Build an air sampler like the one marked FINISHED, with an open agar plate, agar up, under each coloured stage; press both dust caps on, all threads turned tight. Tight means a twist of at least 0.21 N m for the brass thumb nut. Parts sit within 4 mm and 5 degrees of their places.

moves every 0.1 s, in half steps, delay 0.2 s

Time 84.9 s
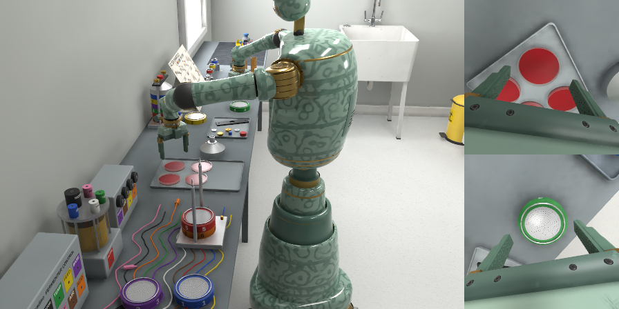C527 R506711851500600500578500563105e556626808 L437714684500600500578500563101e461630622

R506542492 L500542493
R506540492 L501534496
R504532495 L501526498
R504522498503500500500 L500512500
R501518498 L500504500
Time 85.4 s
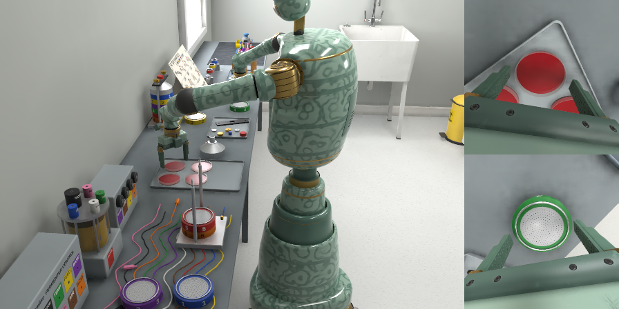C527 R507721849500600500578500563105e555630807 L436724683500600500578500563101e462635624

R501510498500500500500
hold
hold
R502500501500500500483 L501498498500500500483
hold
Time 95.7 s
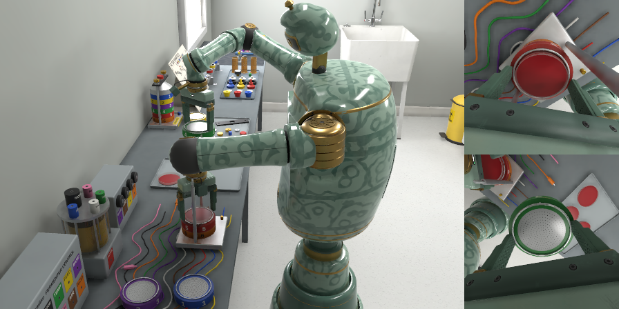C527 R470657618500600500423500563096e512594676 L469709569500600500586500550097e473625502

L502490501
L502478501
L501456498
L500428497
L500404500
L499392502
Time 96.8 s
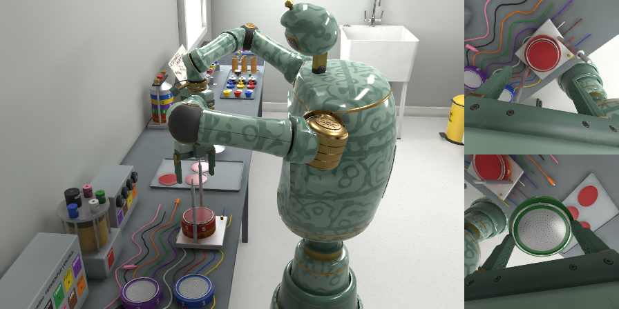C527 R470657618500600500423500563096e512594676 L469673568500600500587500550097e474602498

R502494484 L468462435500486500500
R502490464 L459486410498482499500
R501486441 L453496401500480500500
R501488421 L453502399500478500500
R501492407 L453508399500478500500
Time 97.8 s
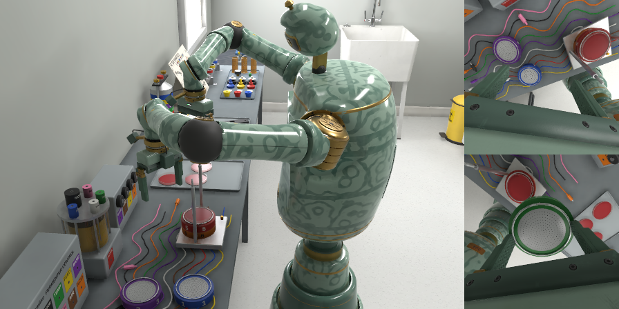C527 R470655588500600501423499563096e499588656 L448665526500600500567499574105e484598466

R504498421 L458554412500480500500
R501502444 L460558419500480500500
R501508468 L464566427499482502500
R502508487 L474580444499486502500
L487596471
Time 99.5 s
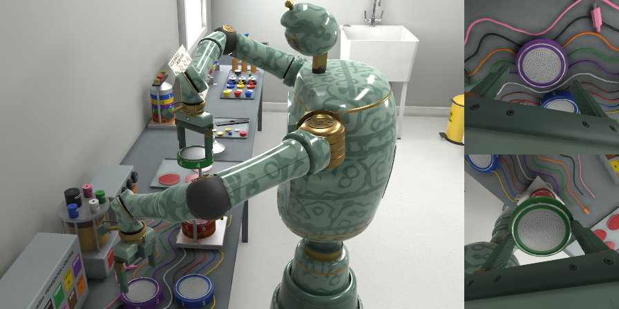C527 R471656567500600500423500563096e492587635 L434711496500600500548500588105e487626457

hold
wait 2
R502508501500502500500 L502514501
R502522501 L502528501
R500542500 L502538501
R500558500 L503538500
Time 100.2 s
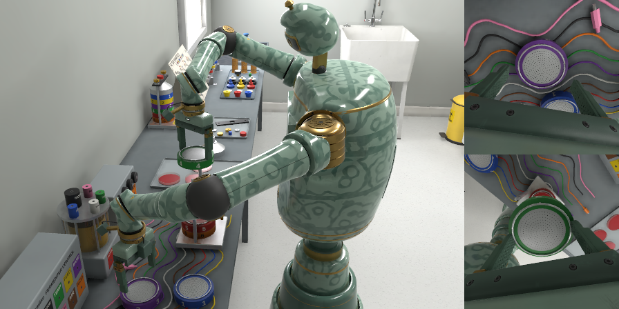C527 R471657567500600500423500564096e492588635 L433712496500600500548500588105e487626457

R503578500 L503534500e493514512
R501594498 L500524500
R500602500500502500500 L502514501
R499602502
R502594501
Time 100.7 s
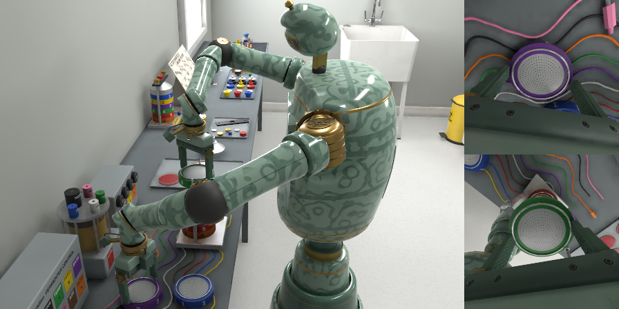C527 R471675567500600500423500564096e488599634 L434721496500600500548500588105e486631460

R502584501
R502560501
R500534500
R500514500
hold
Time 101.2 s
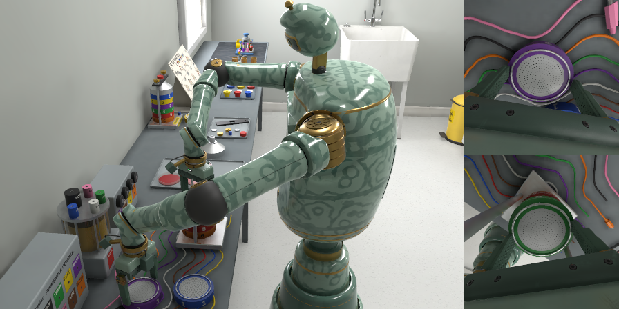C527 R471699567500600500423500564096e486614631 L434722496500600500548500588105e486631460

L500498500
L500498500500500500483
hold
hold
hold
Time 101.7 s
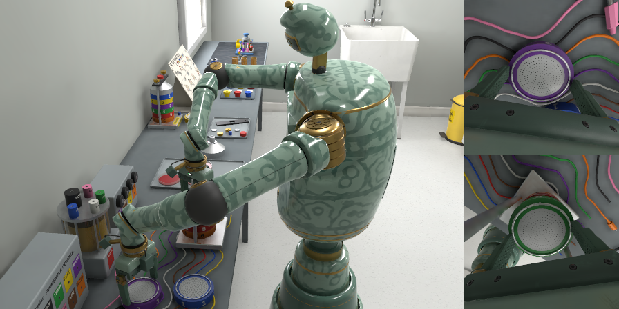C527 R471701567500600500424500564096e486616631 L434722496500600500548500588101e486631460

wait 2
R502506501 L500488500
R503514500 L500472500
R503518500 L500448500
R503518500 L502424501
R503516500 L502406501
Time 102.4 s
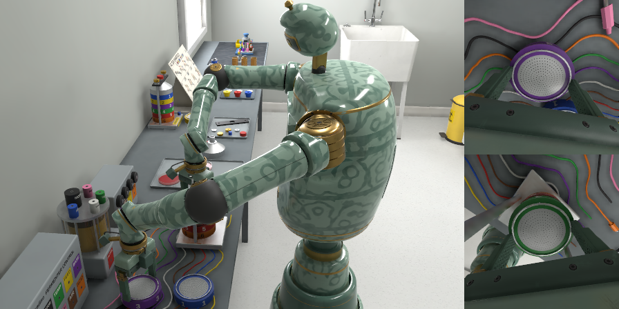C527 R471703567500600500423500564096e486617631 L434719496500600500548500588096e486630460

R502512501 L500398500
L500394500
L503394502
L515398511498508499500e510446490
L528404523498520499500e512448491
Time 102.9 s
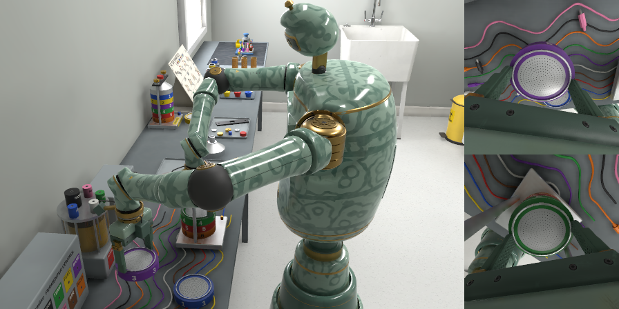C527 R471707567500600500424500564096e486620630 L434693496500600500548500588096e488618454

L542412534501530498500e512458491
L555422540501538498500e512462491
L561426545501540498500
L561426545501540498500
L556432541498538499500
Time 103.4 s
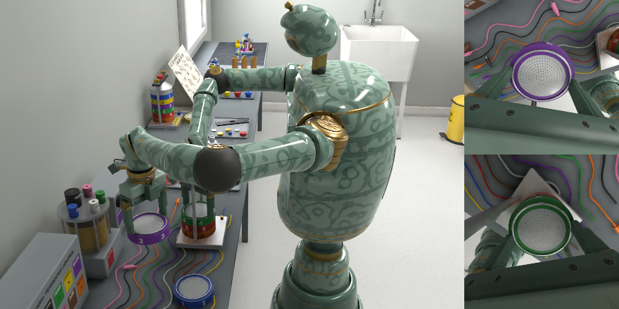C527 R471707567500600500423500564096e486620631 L444670504499600500568500574096e492606451

L550442537498534499500
R500500500 L537458527501524498500
L523472517501514498500
L510486507
L502494504500504500500
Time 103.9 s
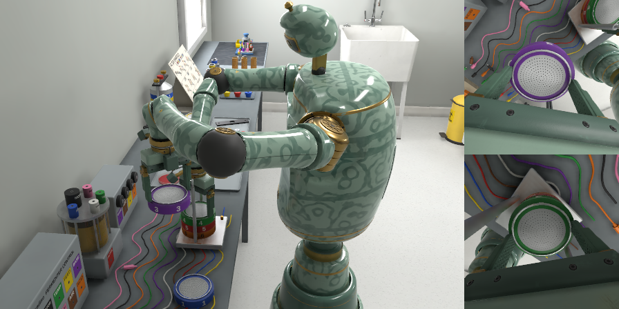C527 R471707567500600500424500564096e485620631 L456656513500600500585500552096e494598451

L502498501
L502498501500500500500
hold
R500498500 L500498500
R500498500500500500510
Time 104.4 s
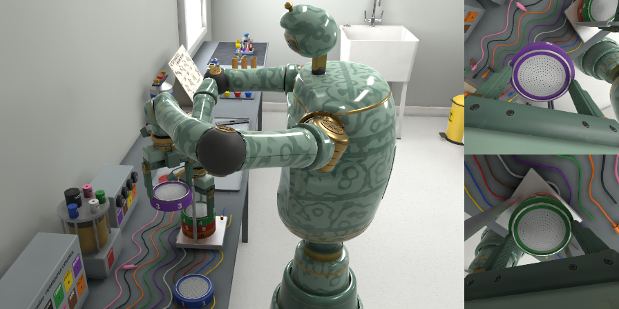C527 R471707567500600500424500564096e485620631 L457655514500600500587500550096e494597451

R501498498500500500509
R503498500
hold
R500496500
R500486500
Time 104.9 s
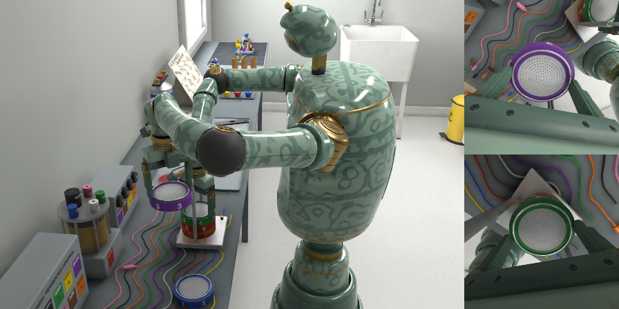C527 R471706567500600500424500564105e485620630 L457655514500600500587500550096e494597451

R502470501
R502442501
R503416500
R503396500
R503388500
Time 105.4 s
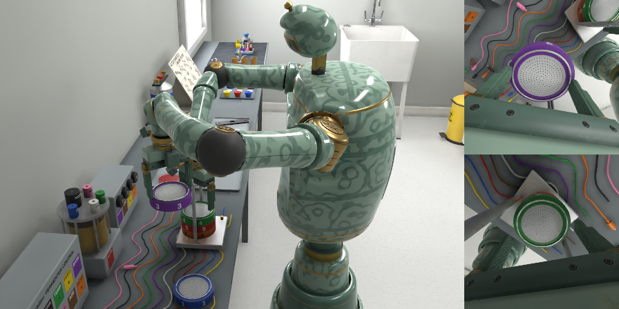C527 R471697567500600500424500565105e486615632 L457655514500600500587500550096e494597451

R503386500
R502390504500500500496
R500410520
R496432542500504500500
R491464573500508500500
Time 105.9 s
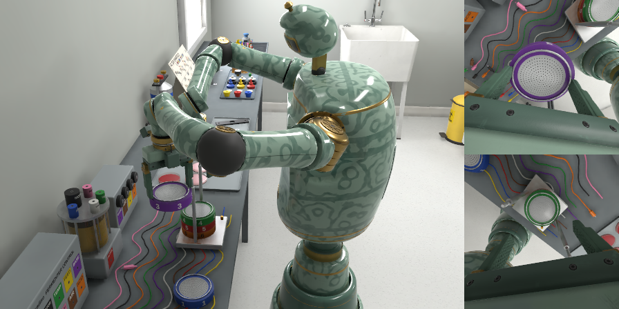C527 R471669568499600500424499565101e489596635 L457655514500600500587500550096e494597451

R489486596500512500500
R488498611501512498500
R487502612501512498500
R487512612500512500500
R487522612500514500500e542520575
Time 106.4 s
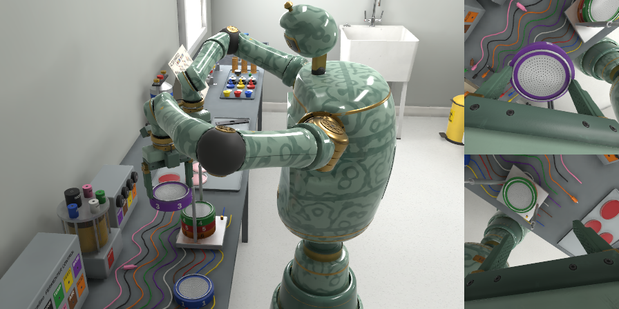C527 R468662590500600500429500571101e496591652 L457655514500600500587500550096e494597451

R488536608503514500500e540524567
R489548603503514500500e538534560
R490560595500514500500e535542553
R490566592500514500500
R489568589502514501500
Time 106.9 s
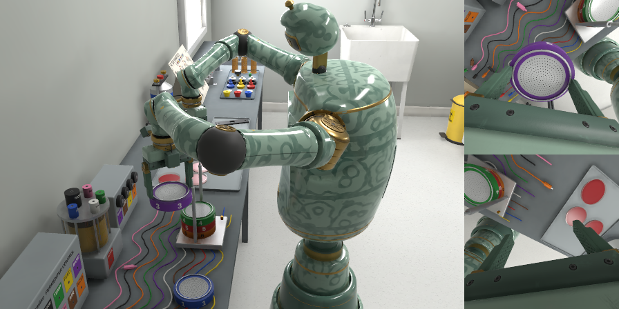C527 R465671618500600500439500579101e507598673 L457655514500600500587500550096e494596451

R491568587502512501500
R491570587502512501500
R491570587502514501500
R490572582502514501500
R492576571502512501500
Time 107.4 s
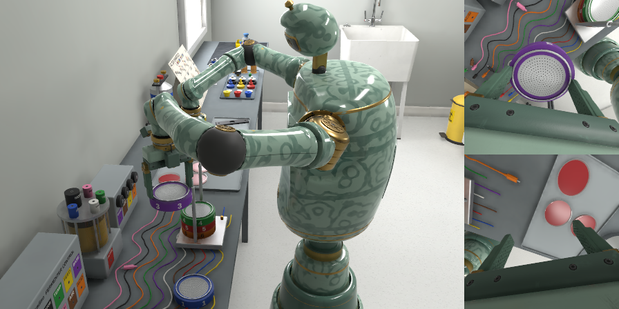C527 R462690642500600500449500586101e516610683 L457655514500600500587500550096e494597451

R496582546500510500500
R499580519500510500500
R499562502500508503500
R500540497500506503500
R500516500
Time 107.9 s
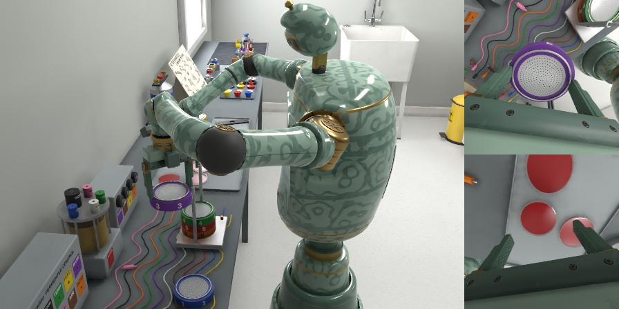C527 R461711655501600500458500591101e518621685 L457655514500600500587500550096e494597451

R501504498
hold
hold
hold
hold
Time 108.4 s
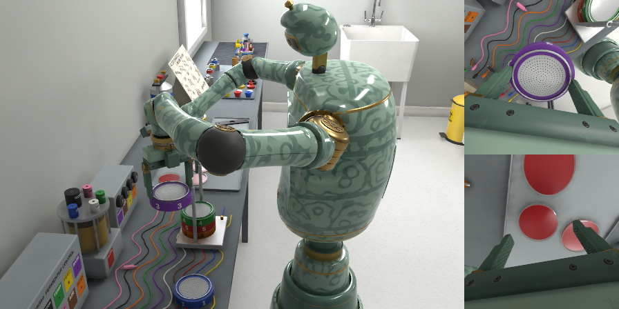C527 R460714654500600500460500591101e517624684 L457655514500600500587500550096e494597451

R503508500
R505520496
R509534494
R512544494e492516491
R510540497
R507532498
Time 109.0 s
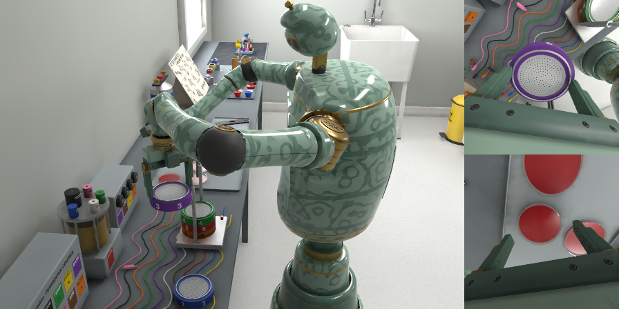C527 R462720653500600500459500591101e516626683 L457655514500600500587500550096e494597451

R504524498
R501518498
hold
R500502500
hold
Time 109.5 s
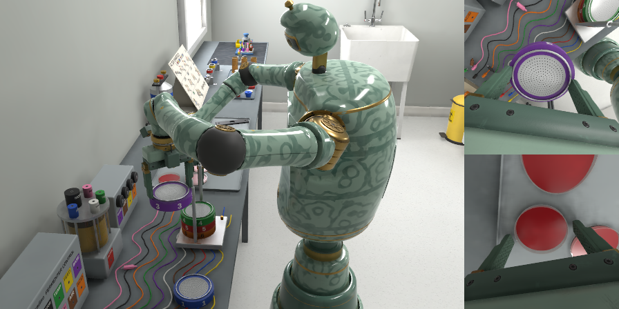C527 R463727653500600500460500591101e515630681 L457655514500600500587500550096e494597451

R500498500500500500483
hold
hold
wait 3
R503486500500498500500
R503470500
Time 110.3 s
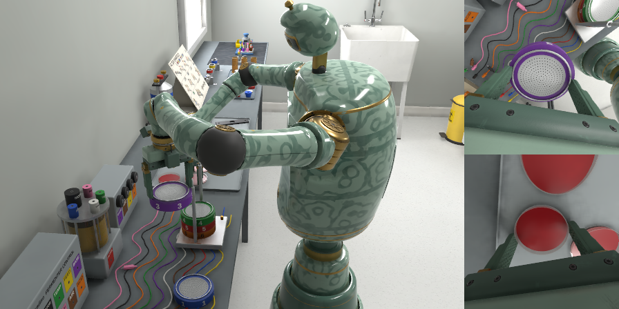C527 R463727653500600500460500591087e515630681 L457655514500600500587500550096e494597451

R502444494500498500500
R502422484500498500500
R504406468500492500500
R505402452501488498500
R508406439501488498500e490448493
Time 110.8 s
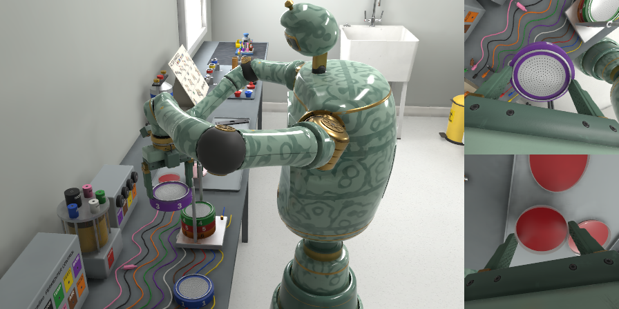C527 R463716651499600500458500591087e517624684 L457655514500600500587500550096e494597451

R508410432498488499500e484448488
R509412427498488499500
R510416425500486497500
R507414423500486500500
R510416423500486500500
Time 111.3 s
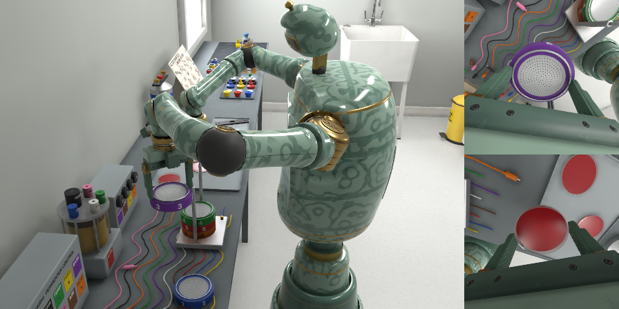C527 R465692636499600500448500586087e514612682 L457655514500600500587500550096e494597451

R510418423498486499500
R509422420498486499500
R509432413500486500500
R511444404500486500500
R511460397498488499500
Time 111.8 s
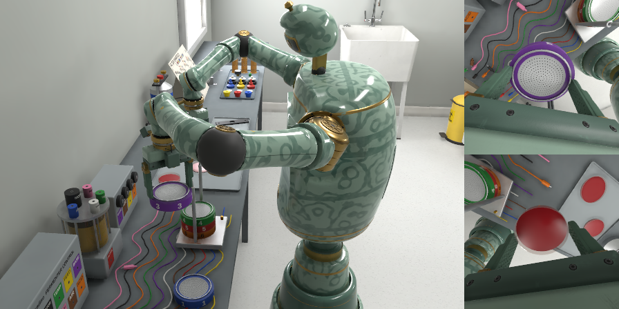C527 R466670616500600500438500578087e508598673 L457655514500600500587500550096e494597451

R511474394498488499500
R512488389500486500500
R512494389500486500500
R512498395498488499500
R510500408497490500500
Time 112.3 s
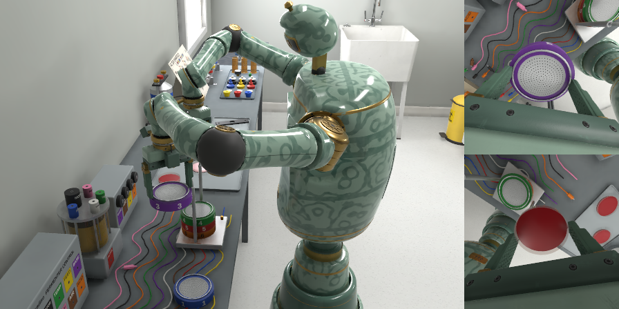C527 R469661588500600501429499570087e497590653 L457655514500600500587500550096e494597452

R508500434497492500500
R505500459
R503500482500498500500
hold
hold
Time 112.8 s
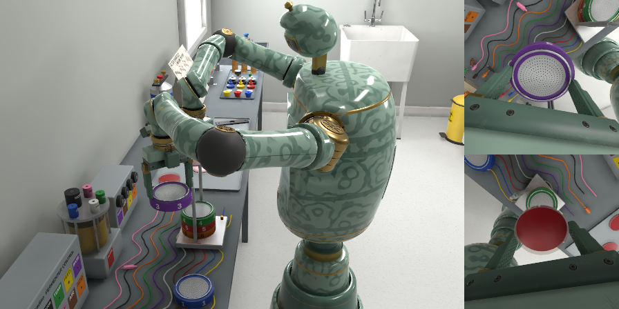C527 R471661567500600500423500564087e491590635 L457655514500600500587500550096e494597451

hold
R499508502
R498520503
R498536503499502502500
R499552502
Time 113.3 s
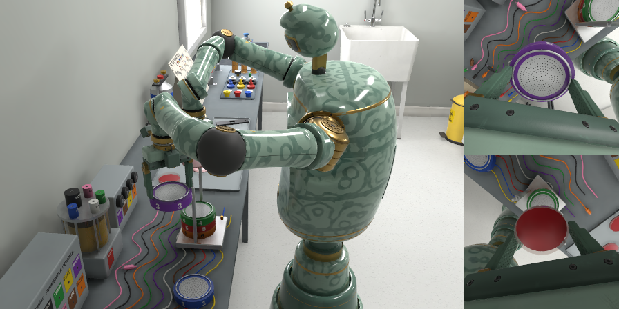C527 R471662567500600500423500564087e491590635 L457655514500600500587500550096e494597451

R500570500
R502586501
R502594501500500500500
R500596500
R500586500
